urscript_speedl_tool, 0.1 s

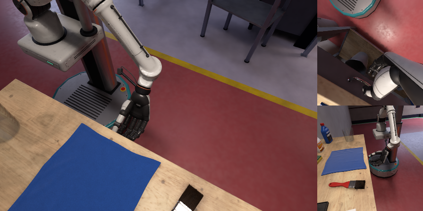R -159 739 350, -49 15 -86, 8 99 13, 45, tips 22 32 177, 30 98 178, 6 99 178, -18 99 173, -39 103 155. Camera 1543, 1 84 55, 100 -1 0

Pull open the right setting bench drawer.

speedl(in_tool([0.006, 0.009, 0.120, 0.12, 0.00, 0.04]), a=5)
rq_move(187)
set_thumb([0.000, 0.000, 0.000])
set_index([0.000, -0.018, 0.000])
set_middle([0.000, 0.000, 0.000])
set_ring([0.000, -0.013, 0.000])
set_little([0.000, -0.014, 0.000])
